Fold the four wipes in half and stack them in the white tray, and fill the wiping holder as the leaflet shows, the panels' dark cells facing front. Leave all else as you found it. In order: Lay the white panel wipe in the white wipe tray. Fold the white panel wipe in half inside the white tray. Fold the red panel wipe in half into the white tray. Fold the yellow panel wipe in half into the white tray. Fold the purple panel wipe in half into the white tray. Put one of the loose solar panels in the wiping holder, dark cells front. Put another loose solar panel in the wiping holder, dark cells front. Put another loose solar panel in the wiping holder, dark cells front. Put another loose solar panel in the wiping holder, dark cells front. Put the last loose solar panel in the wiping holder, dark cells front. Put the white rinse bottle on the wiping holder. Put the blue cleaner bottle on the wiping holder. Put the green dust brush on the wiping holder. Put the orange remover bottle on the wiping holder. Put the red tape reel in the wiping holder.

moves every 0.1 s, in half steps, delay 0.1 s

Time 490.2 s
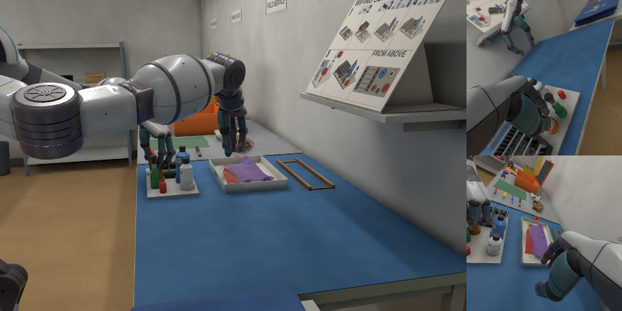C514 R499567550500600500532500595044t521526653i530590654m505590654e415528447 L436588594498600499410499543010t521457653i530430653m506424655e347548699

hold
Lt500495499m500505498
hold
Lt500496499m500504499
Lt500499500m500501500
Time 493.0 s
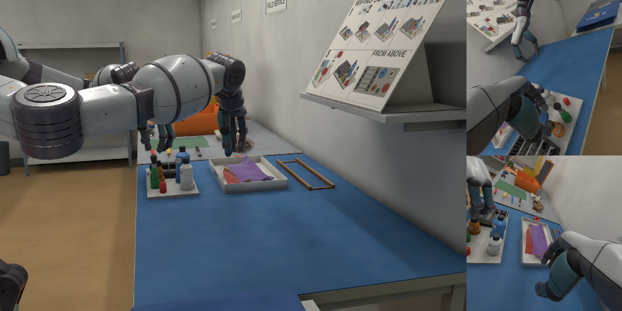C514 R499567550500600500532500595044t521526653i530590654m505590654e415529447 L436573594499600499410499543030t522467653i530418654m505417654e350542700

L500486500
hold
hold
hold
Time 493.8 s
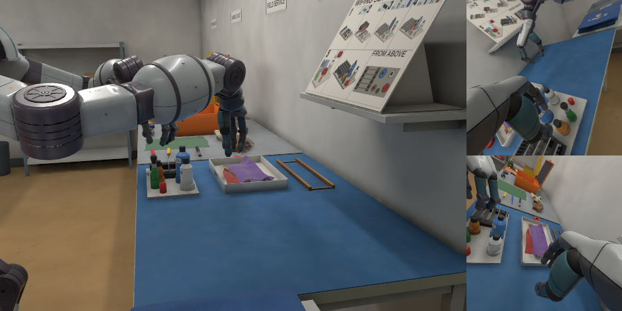C514 R499567550500600500532500595044t521526653i530590654m505590654e415529447 L438570599498600499410499543038t522471653i530413654m505413654e349540702

L527488584t500511500i500489500m500489500
L530490584t500511500i500489500m500489500e460468527
L538496580500498500500t500509500i500491500m500491500e472474519
L549502573501494498500i500495500e488484508
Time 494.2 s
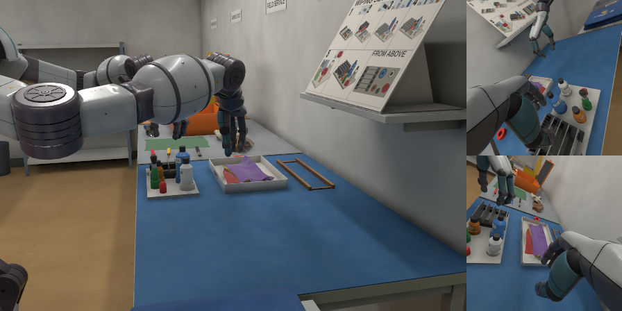C514 R499567551500600500532500595044t521526653i530590654m505590654e415529447 L444568617498600499410499543065t521485653i530399654m505399654e340534707

L561510565501490498500
L570516559501488498500
L573520559501488498500
L575518560501486498500
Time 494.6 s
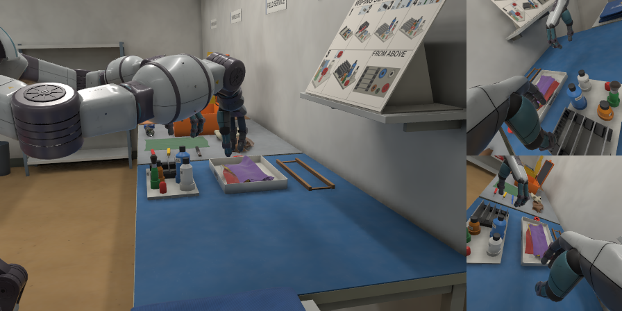C514 R499567550500600500532500595044t521526653i530590654m505590654e414528447 L459570633499600499407499536072t521488653i530396654m505395654e342534707

L573518559501486498500
L574518558501488498500
L574518558501488498500
L574518558503486497500e535506482
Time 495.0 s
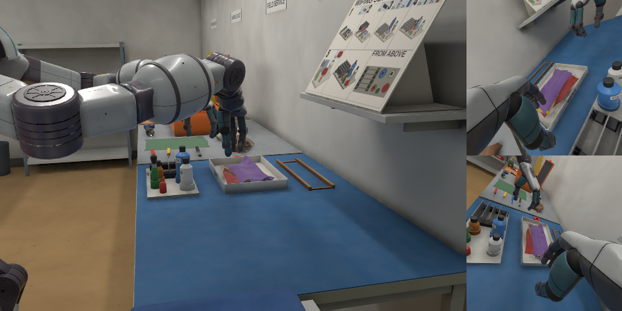C514 R499567550500600500532500595044t521526653i530590654m505590654e415528447 L473574644499600499404499528072t521488653i530396654m505395654e347536704

L574518558503486497500e536504481
L576518559503486497500e539506477
L576516559503486497500
L572520558501488498500
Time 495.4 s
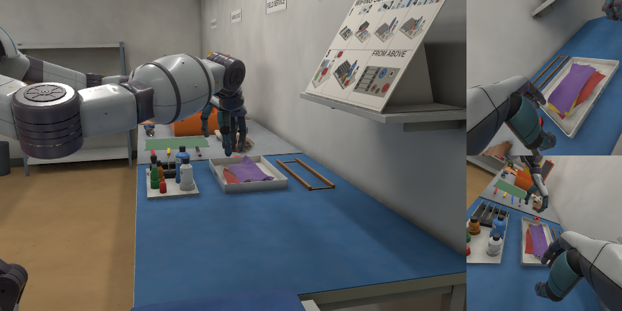C514 R499567550500600500532500595044t521526653i530590654m505590654e415528447 L488577656499600499402499519072t521488653i530396654m505395654e355537700

L565520553501490498500
L556524545503492497500
L545526536
L534528530
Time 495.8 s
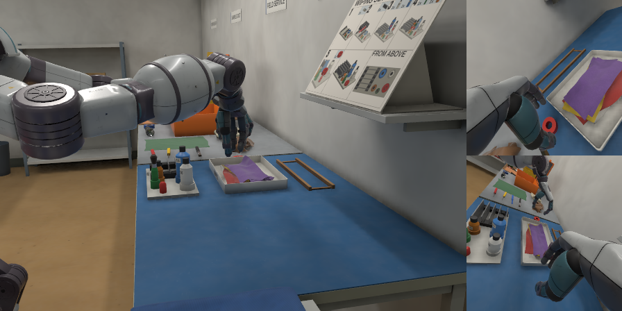C514 R499567550500600500532500595044t521526653i530590654m505590654e415528447 L501582667499600499401499512072t521488653i530396654m505395654e363539694

L525530523
L517534517
L509538508
L503538503
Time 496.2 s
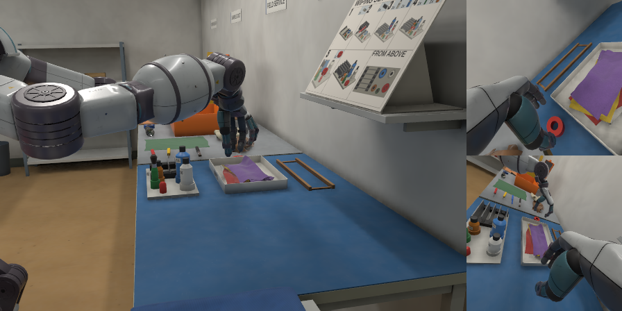C514 R499567550500600500532500595044t521526653i530590654m505590654e415528447 L506590672500600500401500512072t521488653i530396654m505395654e368542689

L500532500
L499524502
hold
L500504500
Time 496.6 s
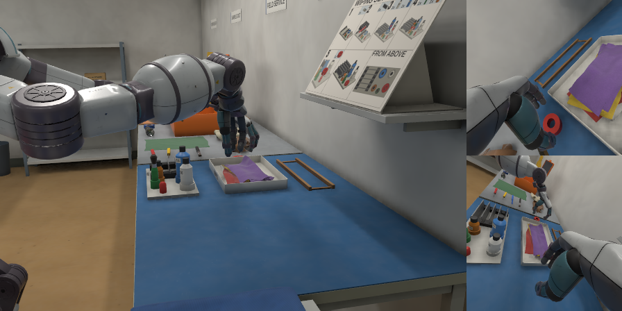C514 R499567550500600500532500595044t521526653i530590654m505590654e415528447 L506595672500600500401500512072t521488653i530396654m505395654e367544689

hold
hold
L498504499
L498508499
L497514497
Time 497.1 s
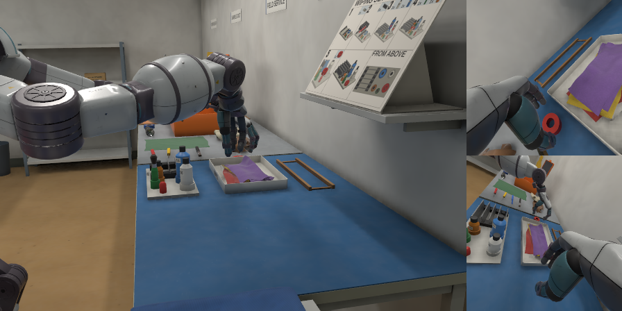C514 R499567550500600500532500595044t521526653i530590654m505590654e415528447 L506596672500600500401500512072t521488653i530396654m505395654e367544689

L495516496e497500503
L495518496
L498516499
L498516499
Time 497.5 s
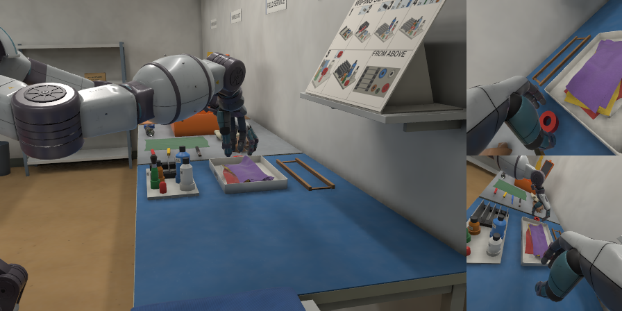C514 R499567550500600500532500595044t521526653i530590654m505590654e415529447 L505600671500600500401500512072t521488653i530396654m505395654e366545689

L500514500
L500514500
L500514500
L500514500
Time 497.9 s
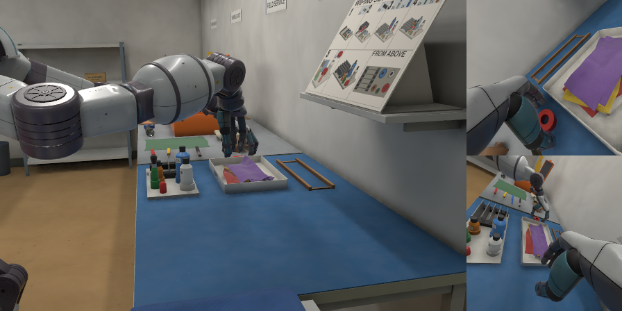C514 R499567550500600500532500595044t521526653i530590654m505590654e415528447 L505603671500600500401500512072t521488653i530396654m505395654e366546688

L500514500
L500512500
L500508500
hold
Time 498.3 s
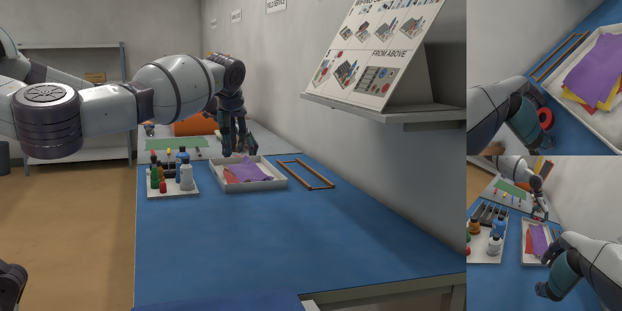C514 R499567550500600500532500595044t521526653i530590654m505590654e415529447 L505605671500600500401500512072t521488653i530396654m505395654e366547688

hold
L500502500t500496500i500502500m500501500
L500504500t500493500i500506500m500505500
Lt500490500i500509500m500508500
Lt500488500i500511500m500510500
Lt500499500i500501500m500502500
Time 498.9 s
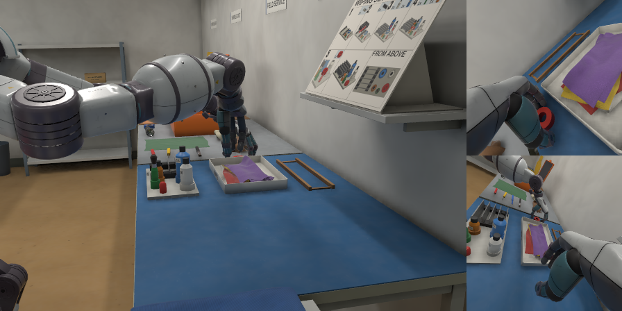C514 R498567550500600500532500595044t521526653i530590654m505590654e415528447 L505605671500600500401500512061t521483653i530402654m505402654e366547688

Lt500496500i500502500m501500500
Lt501491499i500505500m500501500
Lt501488499i500507500m500504500
Lt501488499i500508499m500504500
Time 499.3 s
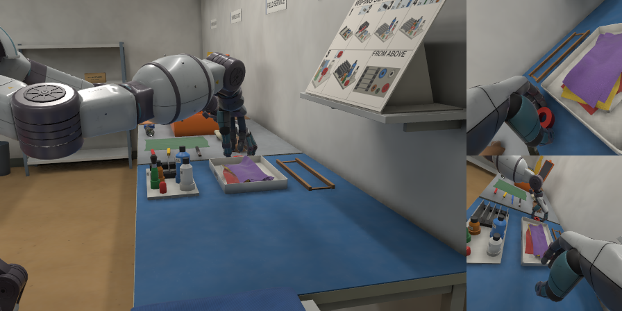C514 R499567550500600500532500595044t521526653i530590654m505590654e415529447 L505605671500600500401500512047t522474653i530407655m506406654e366547688

Lt500491499i500508499m500505500
Li500509499m500506499
Lt500492499
Lt500491499i500509499m500506499
Lt500492498m500505499
Lt500493499i499507499
Lt500495499i499505499m501503499
L497504500t500496499i500504499
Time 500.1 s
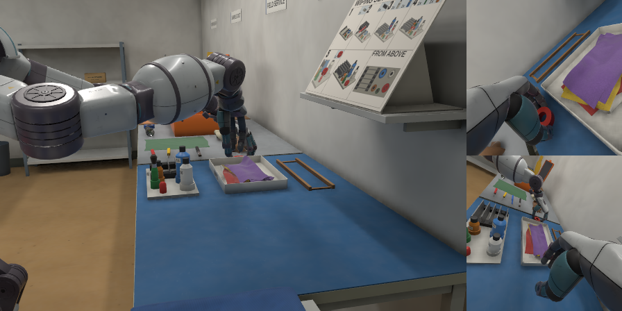C514 R499567550500600500532500595044t521526653i530590654m505590654e415529447 L505605671501600500401501512044t522473653i530409655m506408654e366547688

L499500502t500497500
L499494502t500496500m500503500
L500486500t500492499i499505499
L500480500t500490498
L500476500t500492498m500504499
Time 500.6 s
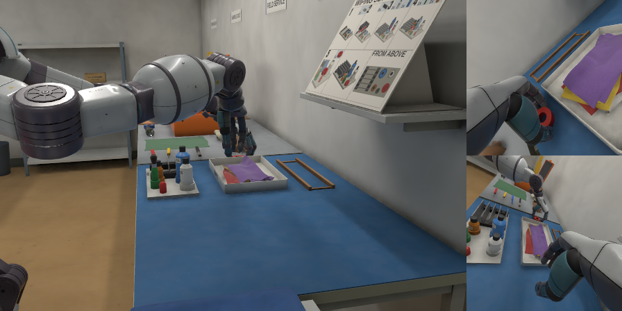C514 R499567551500600500532500595044t521526653i530590654m505590654e415528447 L505603671500600500401500512045t522474653i530410654m506408655e366547688

L500478500t500494499
L500482500i500504500m500503499
L500488500
Lt500493499
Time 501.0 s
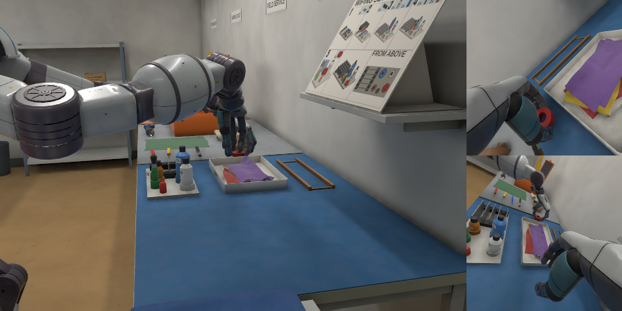C514 R499567550500600500532500595044t521526653i530590654m505590654e415528447 L505599671500600500401500512045t522474653i530410654m505408654e366546689

Lt500494499
Lt500495500
Lt500496500i500503500
L500498500i500502500
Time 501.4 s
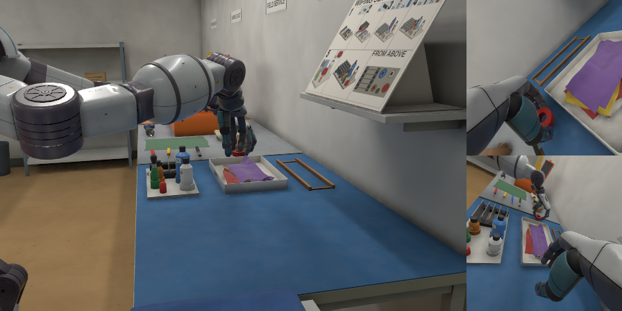C514 R499567550500600500532500595044t521526653i530590654m505590654e415529447 L505599671500600500401500512045t522474653i530410655m505408654e366545689

L498492499500502500500t500497500m500502500
L494484498500504500500i500501500
L491472495500508500500t500498500
L489464494500512500500
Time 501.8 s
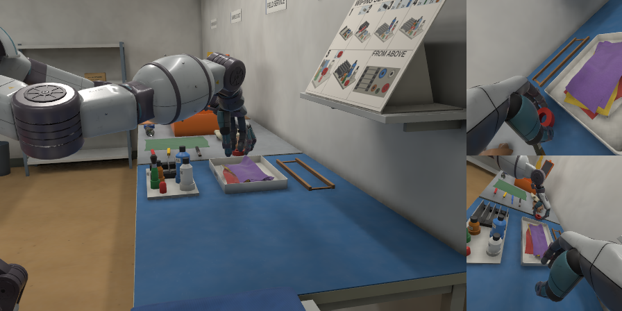C514 R499567550500600500532500595044t521526653i530590654m505590654e415529447 L504597671500600500401500514046t521475654i530410655m505409655e366544690

L489460494500514500500m501501499
L489460494499514502500t500498499e497480510
L487462484499516502500m500501500e497482510
L482468475500520500500e495488509
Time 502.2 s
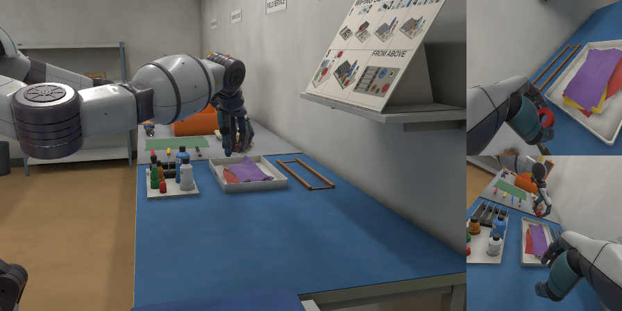C514 R499567550500600500532500595044t521526653i530590654m505590654e415529447 L502589670501600500403500523046t521475654i530410655m506408654e365542692

L479474462498524499500e494494508
L477472456497528500500t501496500
L473476450499530502500
L473474450499530502500t500497500
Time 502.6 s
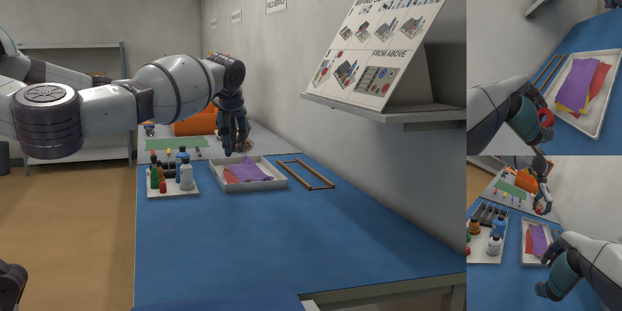C514 R499567550500600500532500595044t521526653i530590654m505590654e415529447 L498583662501600500408501539046t522475653i530410655m505408655e364540693

L473476450497528500500
L475476451497528500500i500501499
L472478452499530502500t500498499
L473476450499530502500t500499500
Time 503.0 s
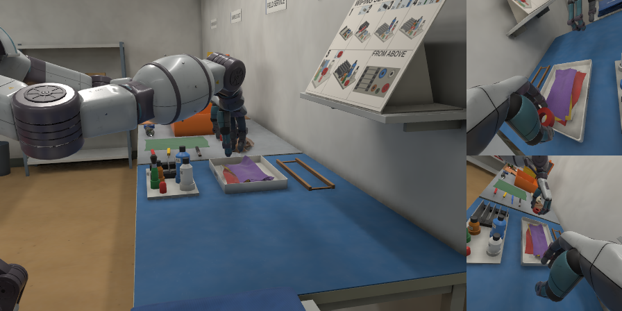C514 R499567550500600500532500595044t521526653i530590654m505590654e415529447 L492577650501600499420501560046t522475653i530410655m505408655e364539694

L473476450499528502500t500497500i500502500
L475476451497528500500t500493499i500503500m500503499
L475476451497530500500t501490498i500505499
L473476450499530502500t500493499i500504499e513492493
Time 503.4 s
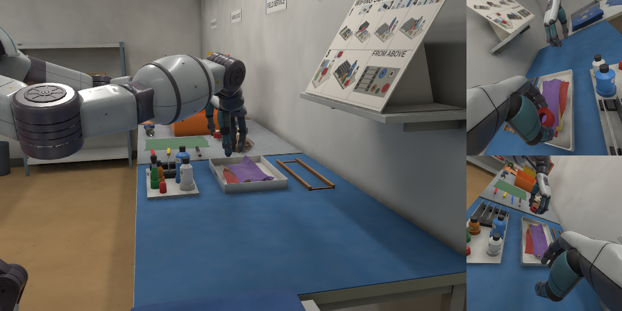C514 R499567550500600500532500595044t521526653i530590654m505590654e415529447 L486572640501600498434502576045t522474653i530410655m505409655e365539693

L475476449499530502500t500495499i500503499
L475476449499530502500t500496500i499502500
L472482446499530502500
L466486444500530500500t500494499i500503500
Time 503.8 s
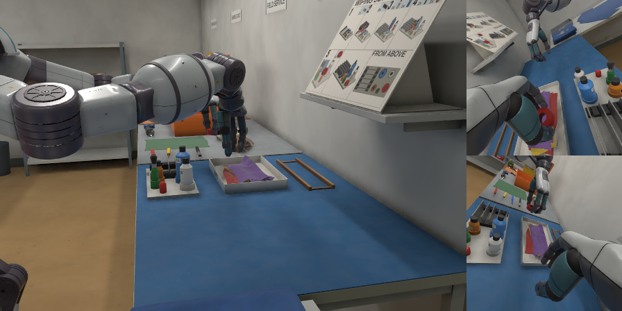C514 R499567550500600500532500595044t521526653i530590654m505590654e415529447 L481568631501600498450502587045t522474653i530410654m505409655e367538691

L461494440498530499500t500495499
L459496436497530500500t500497500i500502500m501502500
L458500435499532502500t500498500
L458500435499532502500i500501500e517504485
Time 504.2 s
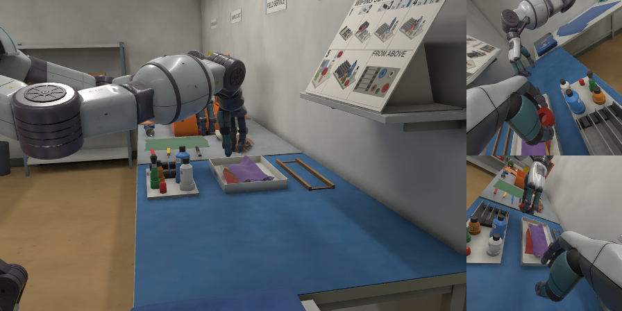C514 R499567550500600500532500595044t521526653i530590654m505590654e415529447 L473566618502600497471503596045t522475653i530410655m505409655e370540689

L458502435499532502500t500498500
L458500435499532502500m500501500
L456500434499532502500
L456500434499532502500t500498499
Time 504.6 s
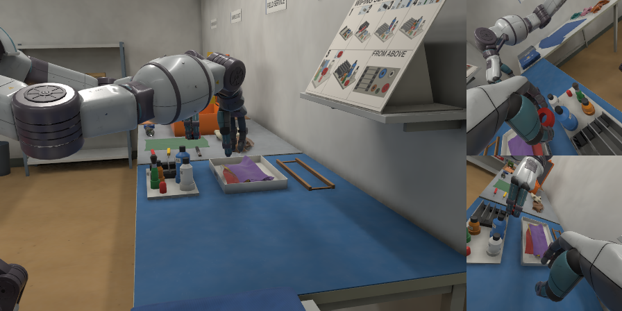C514 R499567550500600500532500595044t521526653i530590654m505590654e415529447 L463566602501600497497503600046t522475654i530410655m506409655e374542684

L456500434500532500500m500501499
L458500435500532500500
L458500435499532502500t500498500e525506472
L459502436499530502500t500494500i500502500m500502500e525506472
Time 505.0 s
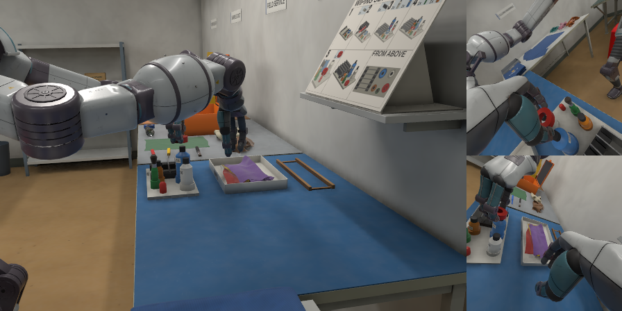C514 R499567550500600500532500595044t521526653i530590654m505590654e415529447 L455566590501600496518503598046t522476653i530410655m506408654e378544680

L463504441499524502500t500491499i500504499e520510472
L467512448499518502500e516514474
L476518457499510502500t500495499i499503499m500503499
L481524464t500496499
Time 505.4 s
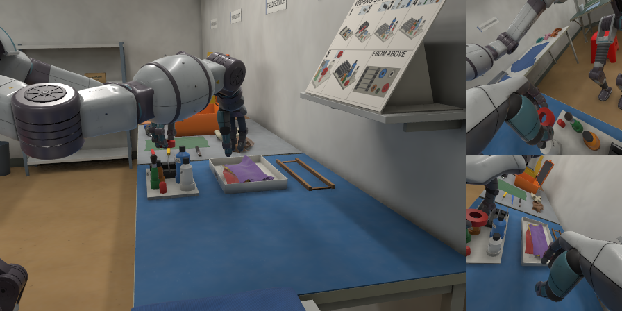C514 R499567550500600500532500595044t521526653i530590654m505590654e415528447 L447567577500600496536504593045t522474653i530410655m506408655e382546674

L486528473t500497500i500502500
L491532482t500497500
L495536491i500502500
L497538497
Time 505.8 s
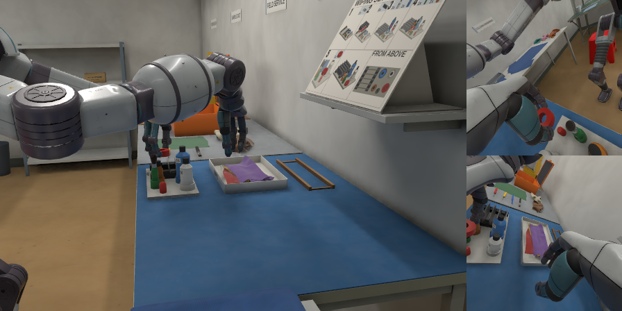C514 R499567550500600500532500595044t521526653i530590654m505590654e415529447 L443574571499600496537504593045t522475653i530410655m505409654e382551671

L500538500m500502500
L502538501t501497500i500501500
L500538500
L500538500t500498500
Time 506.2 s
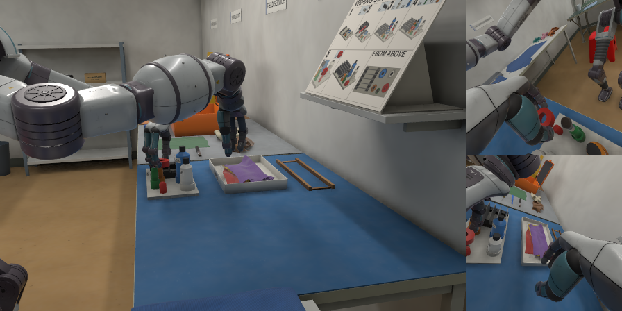C514 R499567550500600500532500595044t521526653i530590654m505590654e415529447 L443581571499600496537504593045t522475654i530410655m505409655e380554671

L500538500
L500538500e492508504
L500530500
L500520500
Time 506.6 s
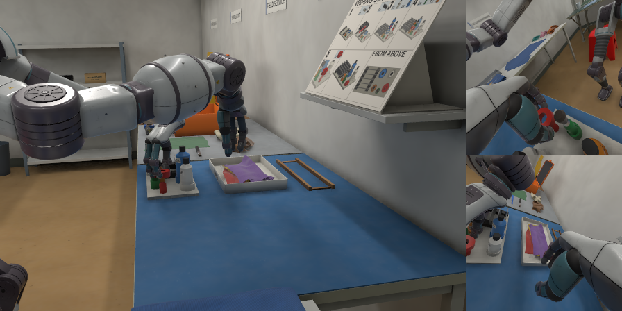C514 R499567550500600500532500595044t521526653i530590654m505590654e415529447 L443590571499600496537504593046t522476654i530410655m505409655e378557671

L500510500
hold
Lm501501500
hold
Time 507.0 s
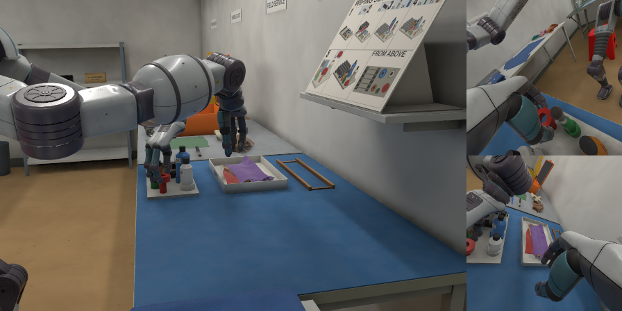C514 R499567550500600500532500595044t521526653i530590654m505590654e415529447 L443592571499600496537504593046t522476654i530410655m505409655e378557671

hold
L500502500501500498500
L499502502503500497500
L499502502504500498500
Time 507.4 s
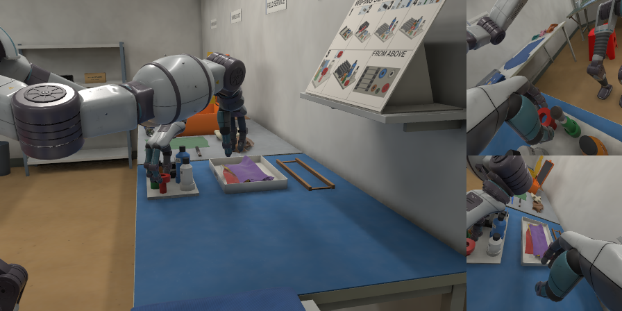C514 R499567550500600500532500595044t521526653i530590654m505590654e415529447 L443592571499600496537504593046t522476654i530410655m506409655e378557671

L499502502506500499500
L500504500506500499500
L500506500504500498500
L500506500
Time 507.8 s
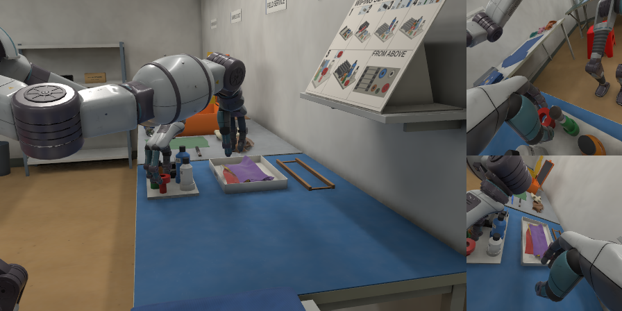C514 R499567550500600500532500595044t521526653i530590654m505590654e415529447 L443593571501600500537500593046t522476654i530410655m506409655e378557671

L499506502
L500506500
L500506500
L500504500
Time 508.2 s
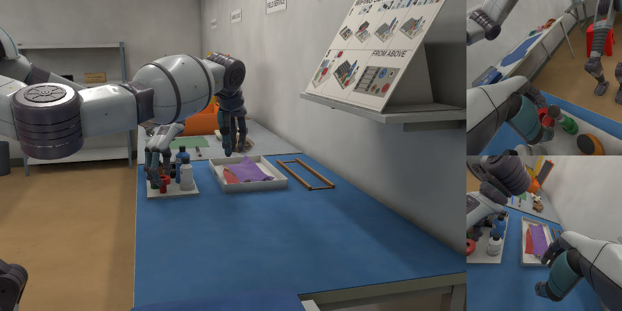C514 R499567550500600500532500595044t521526653i530590654m505590654e415529447 L443594572501600500537499593046t522476654i530410655m506409655e378557671

L500504500
hold
hold
hold
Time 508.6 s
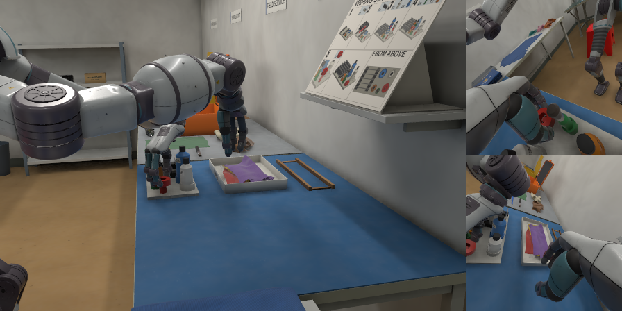C514 R499567550500600500532500595044t521526653i530590654m505590654e415529447 L443595571501600500537499593046t522476654i530410655m506409655e378557671

L500504500
L500508500
L500510500
L500510500
L500510500
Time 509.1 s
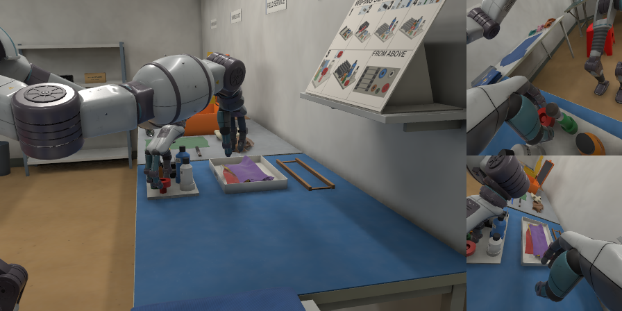C514 R499567550500600500532500595044t521526653i530590654m505590654e415529447 L443597571501600500537499593046t522476654i530410655m506409655e378558671

L500512500
L500510500
L500510500
L500510500
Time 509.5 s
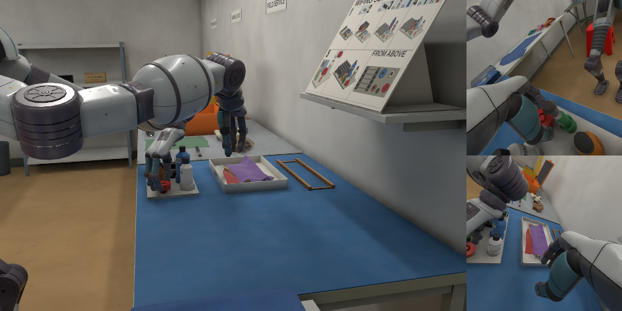C514 R499567550500600500532500595044t521526653i530590654m505590654e415529447 L443599571501600500537499593046t522476654i530410655m506409655e377559671

L500510500
L500510500
L500510500
L500510500
